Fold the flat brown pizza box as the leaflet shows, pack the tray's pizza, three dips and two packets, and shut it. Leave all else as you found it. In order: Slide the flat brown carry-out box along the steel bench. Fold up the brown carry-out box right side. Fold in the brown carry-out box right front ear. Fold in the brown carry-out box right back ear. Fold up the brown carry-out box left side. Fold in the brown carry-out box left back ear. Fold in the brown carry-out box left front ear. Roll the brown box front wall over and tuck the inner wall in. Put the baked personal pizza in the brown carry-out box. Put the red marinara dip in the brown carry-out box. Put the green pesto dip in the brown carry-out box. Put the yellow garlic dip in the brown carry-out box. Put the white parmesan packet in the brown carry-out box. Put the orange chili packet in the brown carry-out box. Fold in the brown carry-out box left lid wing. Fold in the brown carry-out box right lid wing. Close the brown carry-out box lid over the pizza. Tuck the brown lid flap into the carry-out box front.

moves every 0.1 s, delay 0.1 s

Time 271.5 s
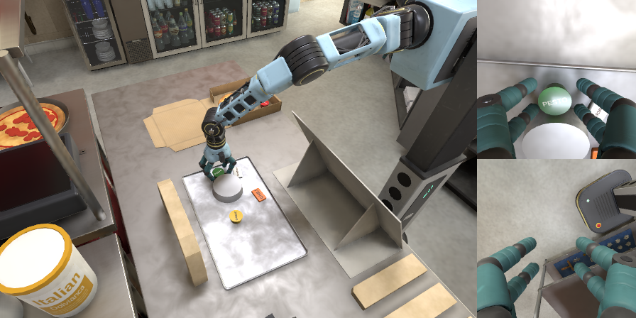C547 R667664563500600500493500400046t519469631i519531631m481531631r481469631e742595553 L481698419500600500590500544046t519531631i519469631m481469631r481531631e537592414

Lt500495500i500505500m500505500r500495500
hold
Li500505500m500505500r500495500
Lt500495500i500505500m500505500r500495500
Li500505500m500505500r500495500
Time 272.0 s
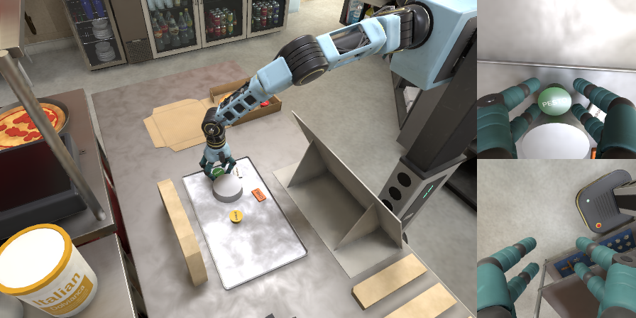C547 R667664563500600500493500400046t519469631i519531631m481531631r481469631e742595553 L481698419500600500590500544038t519527631i519473631m481473631r481527631e537592414

Lt500496500i500505500m500505500r500495500
Lt500496500i500505500m500505500r500495500
Lt500496500i500505500m500501500r500499500
Lt500496500i500505500
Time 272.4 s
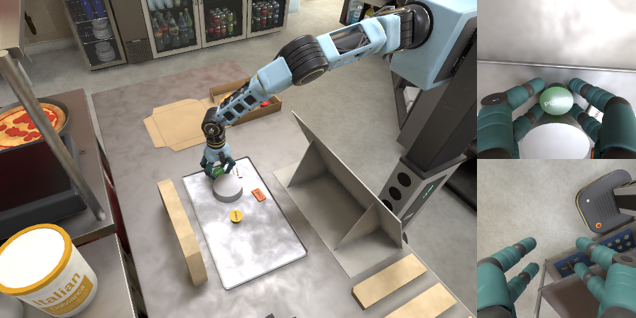C547 R667664563500600500493500400046t519469631i519531631m481531631r481469631e742595553 L481698419500600500590500544026t519521631i519479631m481477631r481523632e537592414

Lt500496500i500505500m500500499
Lt500496500i500505500
Lt500496501i500505500
Lt500499500i500503499m500504500r500495499
